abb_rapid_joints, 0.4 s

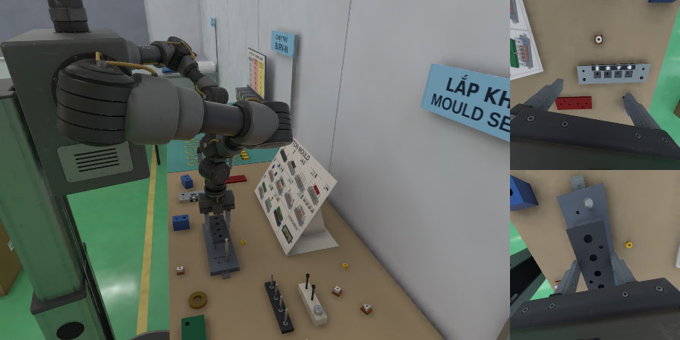R joints 74 -11 -123 95 -62 -18 -62, 334 26 86, 0 0 -100, 98 -21 0, 54. L joints 88 43 -126 109 -55 -12 -145, 438 327 149, 0 0 -100, -89 45 0, 110. Torso joints 914. Base. Camera 81 -771 728, 39 80 -46, 90 -44 0
T_ROB_R: MoveAbsJ [74.0,-10.8,-122.6,95.3,-61.8,-18.3,-62.0], vmax, fine, tool0;
T_ROB_R: g_MoveTo 54.0;
T_ROB_L: MoveAbsJ [88.0,43.2,-125.7,108.7,-54.8,-12.5,-144.8], vmax, fine, tool0;
T_ROB_L: g_MoveTo 110.0;
Set_torso [913.7];
Set_base [0.0,0.0,0.0];

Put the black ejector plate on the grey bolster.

T_ROB_R: MoveAbsJ [72.3,-10.2,-121.7,94.0,-62.6,-19.4,-63.4], vmax, fine, tool0;
T_ROB_R: g_MoveTo 41.0;
T_ROB_L: MoveAbsJ [87.1,43.9,-125.9,107.5,-53.7,-12.9,-145.5], vmax, fine, tool0;
